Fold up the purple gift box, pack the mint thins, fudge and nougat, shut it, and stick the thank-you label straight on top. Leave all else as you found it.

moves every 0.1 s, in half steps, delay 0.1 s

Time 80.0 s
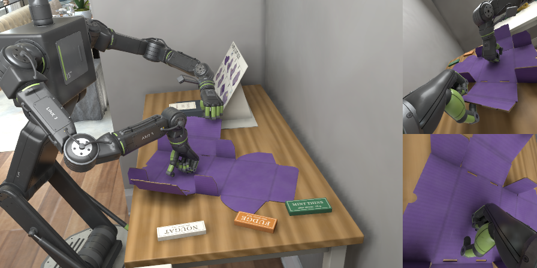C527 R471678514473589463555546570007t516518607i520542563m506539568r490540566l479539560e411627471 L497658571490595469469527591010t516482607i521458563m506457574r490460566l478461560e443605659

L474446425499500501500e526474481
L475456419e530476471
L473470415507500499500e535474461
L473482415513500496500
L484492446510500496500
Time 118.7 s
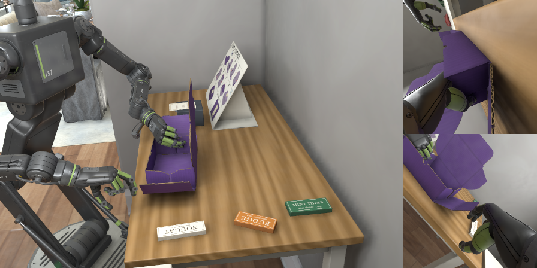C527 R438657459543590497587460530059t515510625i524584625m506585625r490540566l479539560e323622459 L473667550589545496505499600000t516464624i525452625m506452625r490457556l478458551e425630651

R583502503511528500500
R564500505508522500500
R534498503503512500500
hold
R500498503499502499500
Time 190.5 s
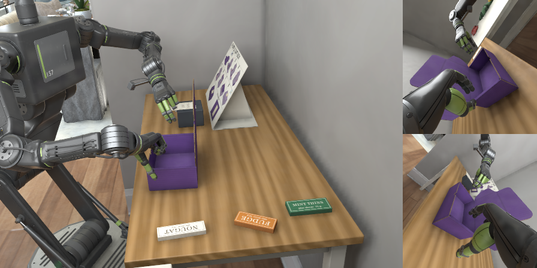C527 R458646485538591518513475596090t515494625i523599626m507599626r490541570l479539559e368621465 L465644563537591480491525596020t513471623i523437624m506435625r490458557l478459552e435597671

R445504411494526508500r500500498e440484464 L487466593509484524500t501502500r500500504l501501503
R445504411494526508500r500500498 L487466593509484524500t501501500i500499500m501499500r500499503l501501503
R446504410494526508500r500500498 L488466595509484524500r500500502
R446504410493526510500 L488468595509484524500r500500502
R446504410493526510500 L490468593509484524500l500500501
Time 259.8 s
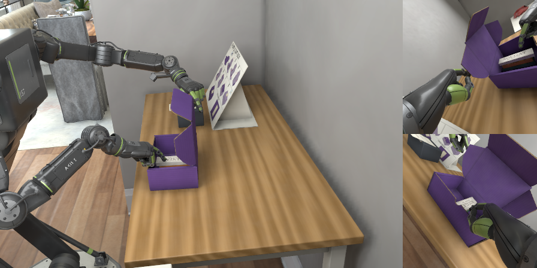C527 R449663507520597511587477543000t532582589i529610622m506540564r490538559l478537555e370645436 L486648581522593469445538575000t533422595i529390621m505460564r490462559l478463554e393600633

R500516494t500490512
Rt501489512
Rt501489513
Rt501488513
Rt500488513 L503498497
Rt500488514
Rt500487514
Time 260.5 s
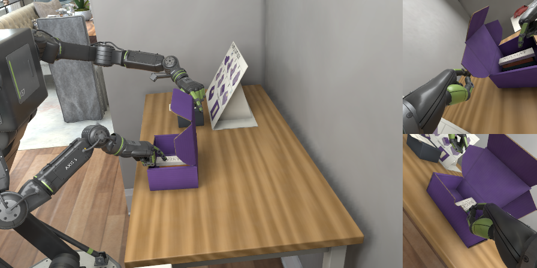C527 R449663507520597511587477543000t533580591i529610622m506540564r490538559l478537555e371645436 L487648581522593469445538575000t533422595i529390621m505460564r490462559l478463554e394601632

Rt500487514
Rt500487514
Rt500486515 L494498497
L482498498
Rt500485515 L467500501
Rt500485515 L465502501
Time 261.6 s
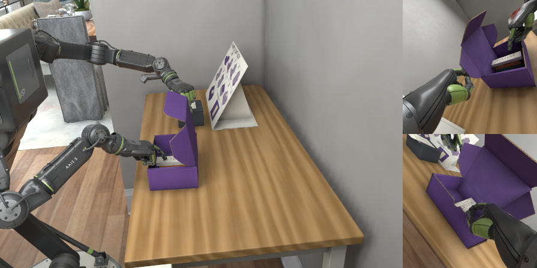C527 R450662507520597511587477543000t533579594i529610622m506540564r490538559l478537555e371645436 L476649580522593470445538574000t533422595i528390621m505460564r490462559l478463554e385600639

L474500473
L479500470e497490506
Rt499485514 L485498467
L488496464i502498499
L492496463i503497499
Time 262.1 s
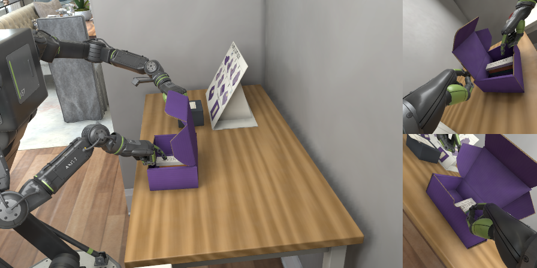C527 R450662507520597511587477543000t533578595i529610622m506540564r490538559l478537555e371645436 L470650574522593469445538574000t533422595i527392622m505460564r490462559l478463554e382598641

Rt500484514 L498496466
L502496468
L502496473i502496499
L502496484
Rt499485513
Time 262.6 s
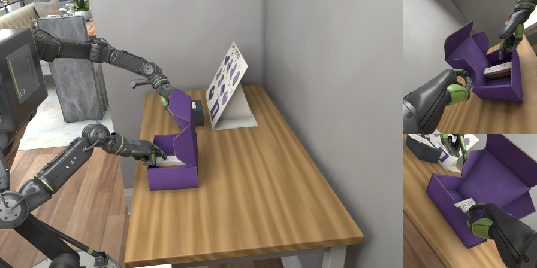C527 R450662507520597511587477543000t533578595i529610622m506540564r490538559l478537555e371645436 L469649566522593470445538575000t533422595i529392622m505460564r490462559l478463554e385597640

Li502496498
hold
R496514493 L489498500i502495498
R497482491t499486513 L449496510499496501500i501497498
R502450487497502503500 L425492520499488504500i501497499
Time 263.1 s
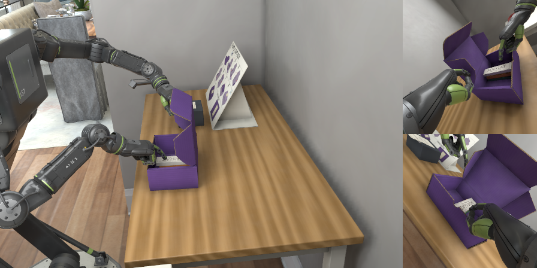C527 R449662507520597511587477543000t533577595i529610622m506540564r490538559l478537555e371645436 L468649566522593469445538575000t533422595i530389621m505460564r490462559l478463554e385597640

R503430477503506503500t499490508 L440482519497478508500i500500499
R503426463507510502500t501508493 L469474514493470513500
R509440444511514503500t501513489 L484474510491466514500i499503501
R513450430517516506500t501513488 L491476508491466514500
R510456424518518505500t500507493 L493476510493466515500
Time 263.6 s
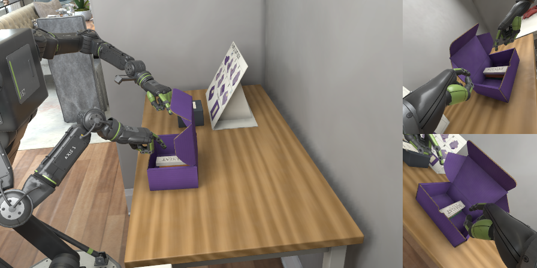C527 R451647499518597514591478535000t533571601i529610622m506540564r490538559l478537555e376642433 L456645571521593470428536559000t533422595i530388620m505460564r490462559l478463554e374588647

R510456424518518505500 L491474511493464515500i499501501
R510456427518518505500 L490472513493462513500
R517458428517518506500 L490474513493464513500
R536468443515514505500 L491474511491464514500
R559476460513510504500 L501476510491466514500
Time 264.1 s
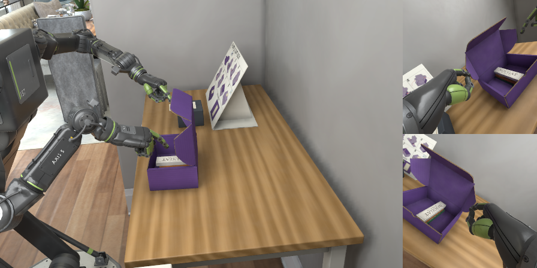C527 R454636480516595527596479516000t533577595i529610622m506540564r490538559l478537555e373638423 L454638574519594470409528530000t533422595i529390622m505460564r490462559l478463554e369588649

R574488482508506503500 L535482508491472511500
R578496503508502500500 L571486501491482508500
R570502521514498500500 L592492489489492505500
R559502529517496500500 L594496479483500503500
R538500528517496500500 L570498472479504501500
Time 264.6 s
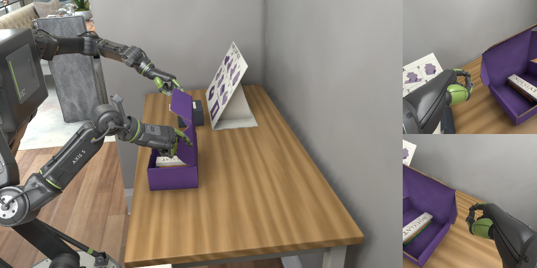C527 R473633477515592537597480510000t533578595i529610622m506540564r490538559l478537555e385635427 L467634575517592466402520507000t533422595i529390622m505460564r490462559l478463554e378592645

R519498520514498500500 L539498471480504500500
R506498509508498500500 L513496482487502498500
R499498504
hold
hold
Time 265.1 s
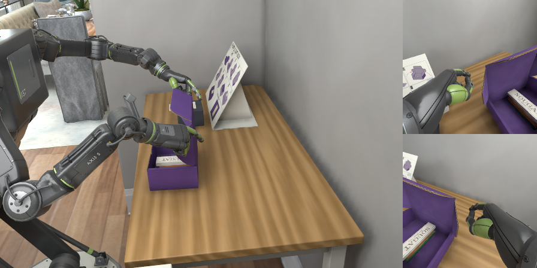C527 R479633482513587547597480511000t533578595i529610622m506540564r490538559l478537555e388635431 L477634569515587453402520507000t533422595i529390622m505460564r490462559l478463554e385595640

hold
hold
L496498499
hold
hold
hold
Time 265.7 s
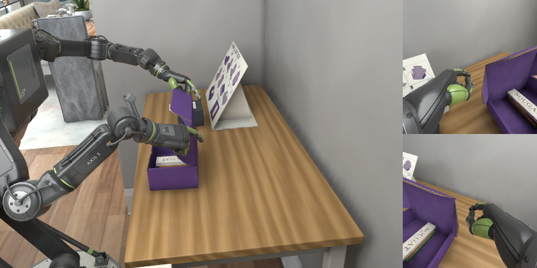C527 R479633482513587547597480511000t533578595i529610622m506540564r490538559l478537555e388635431 L477634569515587453402521507000t533422595i529390622m505460564r490462559l478463554e385595640

Le500510497
Le497528491
Le496540487
Le493546484
L497498500501500499500e493548481
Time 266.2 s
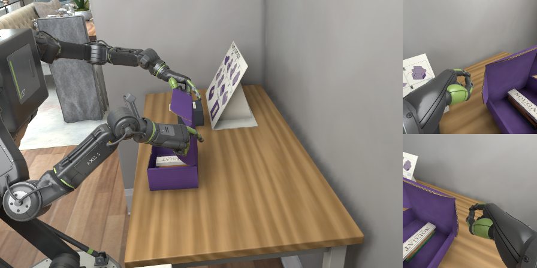C527 R479633482513587547597480511000t533578595i529610622m506540564r490538559l478537555e388635431 L477634569515587453402520507000t533422595i529390622m505460564r490462559l478463554e384600639

Le495550477
Le496550476
Le498550472
L499498499e498552466
Le498552460
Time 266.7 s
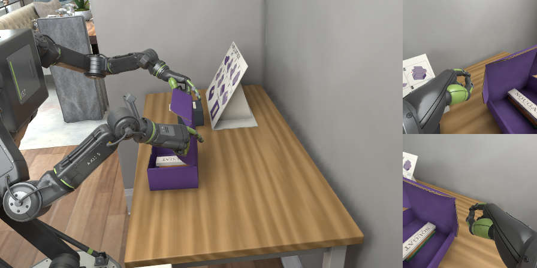C527 R479633482513587547597480511000t533578595i529610622m506540564r490538559l478537555e388635431 L477634569515587453402521507000t533422595i529390622m505460564r490462559l478463554e382613633

Le498548460
hold
hold
L499498501
Le501504496
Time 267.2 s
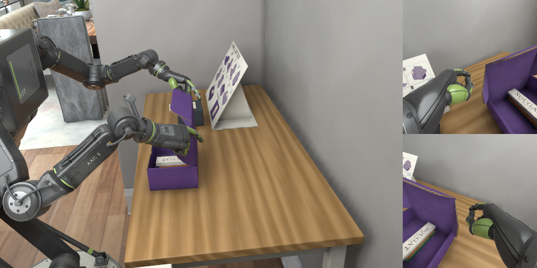C527 R479633482513587547597480511000t533578595i529610622m506540564r490538559l478537555e388635431 L477635569515587454402521507000t533422595i529390622m505460564r490462559l478463554e381622627

hold
R497498503503500500500 L497498494497502500500
R495498515511498500500 L497498483487504501500
R494502531521496502500 L495500472479504501500
R494504537525496503500 L495502466474504502500
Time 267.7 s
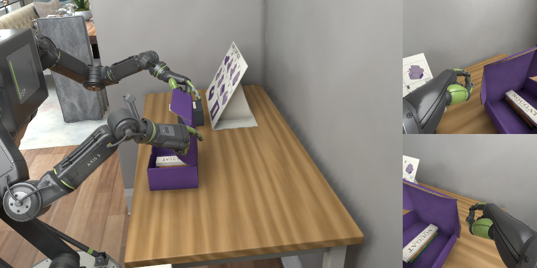C527 R479633485512585552597480511000t533578595i529610622m506540564r490538559l478537555e388635432 L477635567514584448402521507000t533422595i529390622m505460564r490462559l478463554e381623626

R494502539528496503500 L494504465473506504500
R492504541531494503500 L494504459472508502500
R489506544531494503500 L492506457470506501500
R491502537524496502500 L492504463474504502500
R491502525517496500500e490514524 L492502474483504500500
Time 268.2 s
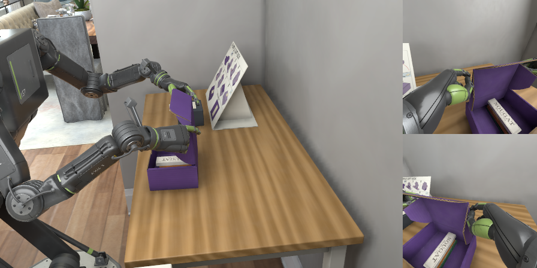C527 R477634497506568573598480510000t532578594i529610622m506540564r490538559l478537555e385640438 L476636556509568428402520507000t532422595i529390622m505460564r490462559l478463554e380629621

R484508515507498493500t500500501 L485508484493502493500
R477516508502498487500 L478516491497500486500t501501501
R473520504499498482500t501498503 L472522494502500482500
R472526502499500479500t501497504 L473524495502502479500t501502503
R472532502499500476500t501497505 L473530495502502476500t501503504
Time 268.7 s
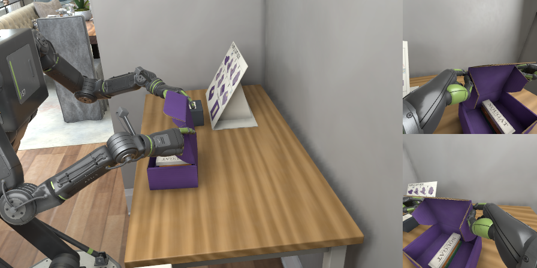C527 R473637499512563576595470510000t532580591i529610622m506540564r490538559l478537555e378644441 L471639553515563424405531506000t532420591i529390622m505460564r490462559l478463554e374633619

R470536504499498473500t501496505 L472534497502502473500t501503505
R469536505499496470500t501496506 L469536494502502470500t501504505
R466538505499498467500 L468538495503500469500t501504505
R465540504499498470500t501496506i500498501 L466540497502500470500t500504505
R465542504499498476500t501495506i500497501 L466540497502500476500t500504506
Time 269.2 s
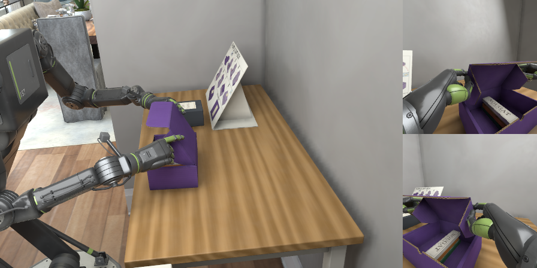C527 R466646499529557577583445509000t533580592i529612621m506540564r490538559l478537555e363648440 L464648553531557424416554507000t533421593i529389621m505460564r490462559l478463554e361639617

R466540502t501495506 L469538497503500486500
R466538505t501495506 L469538497i500501500
R469536505497498500500i499496501 L470536495i500500499
R474534505 L476530495
R484522504 L486518494i500502500
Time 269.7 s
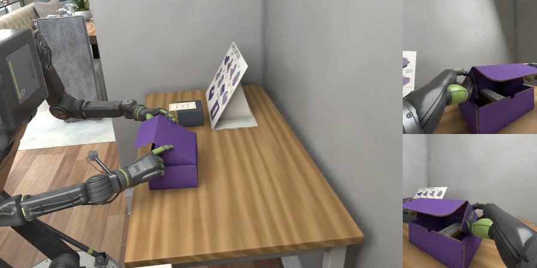C527 R458655498533554577579439509000t532577596i530612620m506540564r490538559l478537555e352650441 L457657553537554424421561506000t532422595i529388620m505460564r490462559l478463554e349645608

R491510506497498500500 Li500502501
Rt502499503 Lt502502503
Rt502499502 L497500494t502502502
R496500501497498503500i497494503 L497498497501502501500i499503502
R497490491497498508500 L496486510503502509500t502501502i499504502
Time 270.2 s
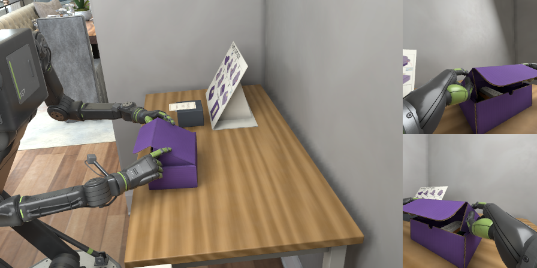C527 R457656498534554577578439509000t532577596i530613619m506540564r490538559l478537555e350650443 L456659553536554424421561506000t532423596i530387620m505460564r490462559l478463554e347646607

R498478477497500517500t502500501i497493503 L495474527501504516500i498505502
R498466460495500521500i497492503e511484454 L495462544502502520500t501500500
R495456452495500521500t500502498i498494502e512482452 L501458547505502520500t500498498i499500500
R484444466484498515500t499502497i499497501e509478452 L512464536517504514500t499498497i500498499
R472436483472498508500i501503499e511480459 L524470522528508506500i501498499
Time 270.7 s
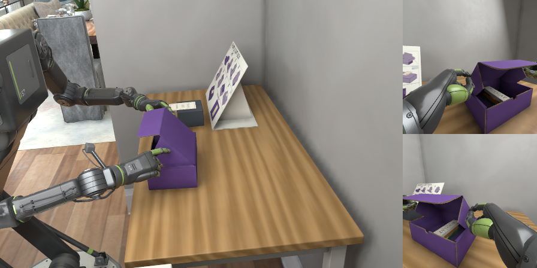C527 R456649490524561575587452511000t534577597i527605623m506540564r490538559l478537555e352647433 L456651562526561425413549509000t534423596i528392622m505460564r490462559l478463554e350637622

R468432492466498505500i502505498 L529472516535510502500
R466432494465498504500t499500499 L529474513537510503500
R465430492465498504500 L529474516537510503500
R466434497466498505500 L529474516537510501500
R470440515466496502500 L529474516537510501500
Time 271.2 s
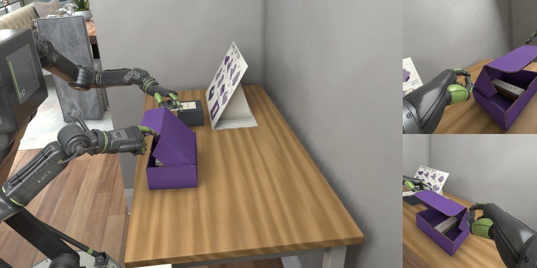C527 R447632487520583552589462526000t533578594i529610621m506540564r490538559l478537555e358642424 L464646568518583447414539532000t533422595i529390621m505460564r490462559l478463554e365625632

R477452536466496499500 L528476512535510502500
R486468566468494498500 L527480502531516501500
R494482592470492495500 L524484488526524498500
R498488605472490494500 L520488475518530496500
R498490602472490494500 L518492466513534496500
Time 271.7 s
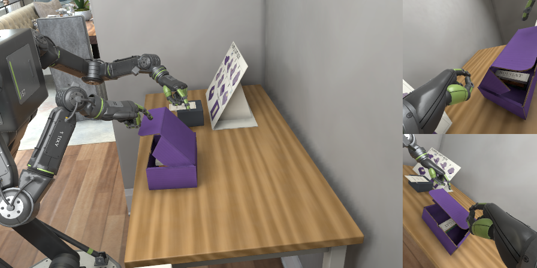C527 R443624503520594527586470541000t532578594i529610621m506540564r490538559l478537555e381638429 L471642569512595470421527555000t533422595i529390621m505460564r490462559l478463554e380618631

R498490585476492495500 L516492462511536497500
R497492561485494495500 L515492461510536496500
R498496530492498497500 L515492458510536496500
L515494458511536495500
R497498497 L515492458511534495500
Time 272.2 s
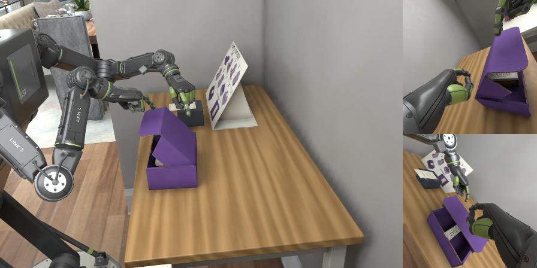C527 R444623519522597512583475549000t532578594i529610621m506540564r490538559l478537555e398635447 L476640559506597477445523581000t533422595i529390621m505460564r490462559l478463554e394616622

L515494461510534496500
L516494462510536496500
L515494463510534496500
L512494469509528497500
L508494476507520499500
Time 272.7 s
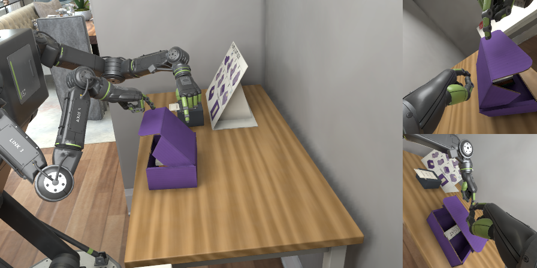C527 R444623519522597512583474549000t532578594i529610621m506540564r490538559l478537555e398635447 L480640550503599484475516595000t533422595i529390621m505460564r490462559l478463554e407611610

L503496486504510499500
L499498496501504499500
hold
L497496500
R493504498 L493500498
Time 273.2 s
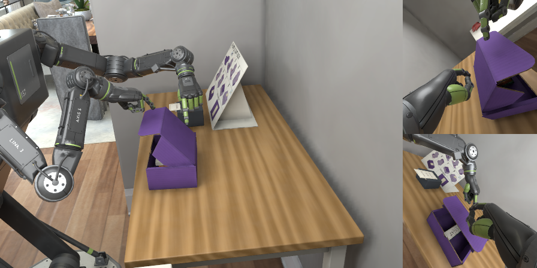C527 R444623519522597512583474549000t532578594i529610621m506540564r490538559l478537555e398635447 L481639547503599486482514597000t533422595i529390621m505460564r490462559l478463554e411609606

R473532498 L472512497
R456560501 L456522495
R459568501501498499500 L459520495
R475566500 L473514498
R490566498 L483512500
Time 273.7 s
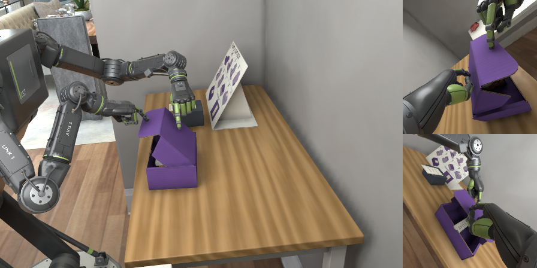C527 R437635519523596513583474549000t532578594i529610621m506540564r490538559l478537555e388640443 L474643547503599486482514597000t533422595i529390621m505460564r490462559l478463554e406613610

R501564499 L487512498
R513552499 L490510498
R521538499 L492506500
R525528500 L494502500
R527520499 L494502500
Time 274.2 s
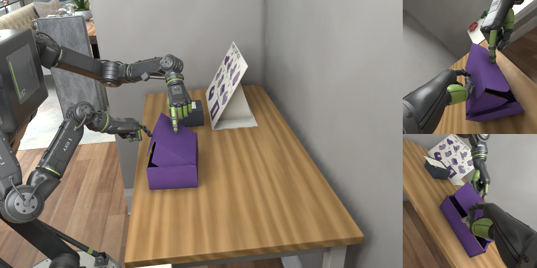C527 R439649519523596513583474550000t532578594i530610621m506540564r490538559l478537555e379643438 L471646547503599486482514597000t533422595i529390621m505460564r490462559l478463554e404615611

R526514498
R520510498i498501500 L494502500
R507512499 L493506498i501501501
R494516500 L487512498
R484518498i498502500 L484516498
